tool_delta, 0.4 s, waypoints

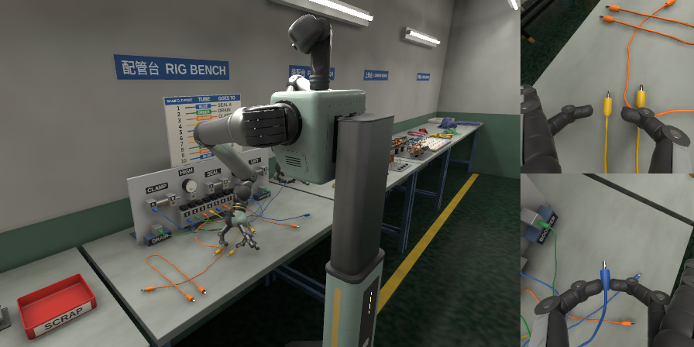R 132 470 1356, 21 89 41, 96 -10 -27, 7, tips 0 -15 130, 23 103 128, 0 10 131, -23 103 129. L -127 607 983, -17 74 -65, -92 12 38, 36, tips 0 28 129, 23 -101 131, 0 -26 130, -23 -102 129. Base. Camera 637, -1 29 96, 100 2 0

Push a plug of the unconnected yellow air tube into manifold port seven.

R529444486540505450493t500518488i500500500m500473478r500500500 L500500500500500500499t500500500i500498498m500500500r500501500 B500500500
